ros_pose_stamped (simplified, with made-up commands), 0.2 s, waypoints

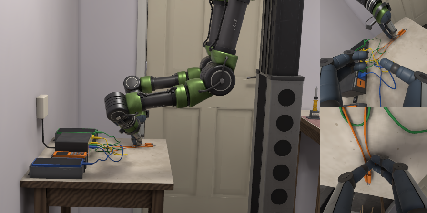R 408 -158 841, -1 1 -100, 38 -93 -2, 0, tips 0 -6 146, 12 4 147, -12 5 148. L 458 54 955, 16 -95 -28, -76 7 -65, 24, tips 0 21 129, 12 -20 131, -12 -20 131. Base. Camera 393 1846 1347, -4 -98 -17, -100 3 3
right_pose: {position: {x: 0.4078, y: -0.1584, z: 0.8407}, orientation: {x: -0.981, y: -0.191, z: 0.002, w: 0.008}}
right_gripper: {position: 0.0000}
right_thumb: {thumb_x: 0.0000, thumb_y: -0.0060, thumb_z: 0.1465}
right_index: {index_x: 0.0115, index_y: 0.0040, index_z: 0.1471}
right_middle: {middle_x: -0.0115, middle_y: 0.0051, middle_z: 0.1477}
left_pose: {position: {x: 0.4583, y: 0.0543, z: 0.9551}, orientation: {x: 0.378, y: -0.703, z: 0.569, w: 0.196}}
left_gripper: {position: 0.0237}
left_thumb: {thumb_x: 0.0000, thumb_y: 0.0209, thumb_z: 0.1294}
left_index: {index_x: 0.0115, index_y: -0.0200, index_z: 0.1308}
left_middle: {middle_x: -0.0115, middle_y: -0.0198, middle_z: 0.1307}
base: {forward: 0.0000, left: 0.0000, turn_left: 0.000}

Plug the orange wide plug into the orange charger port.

right_pose: {position: {x: 0.4080, y: -0.1579, z: 0.8600}, orientation: {x: -0.982, y: -0.191, z: 0.001, w: 0.007}}
right_thumb: {thumb_x: 0.0000, thumb_y: 0.0019, thumb_z: 0.1432}
right_index: {index_x: 0.0115, index_y: -0.0003, index_z: 0.1455}
right_middle: {middle_x: -0.0115, middle_y: -0.0014, middle_z: 0.1451}
left_pose: {position: {x: 0.4577, y: 0.0543, z: 0.9553}, orientation: {x: 0.378, y: -0.703, z: 0.569, w: 0.196}}
left_gripper: {position: 0.0240}
left_thumb: {thumb_x: 0.0000, thumb_y: 0.0217, thumb_z: 0.1292}
left_index: {index_x: 0.0115, index_y: -0.0207, index_z: 0.1307}
left_middle: {middle_x: -0.0115, middle_y: -0.0196, middle_z: 0.1310}
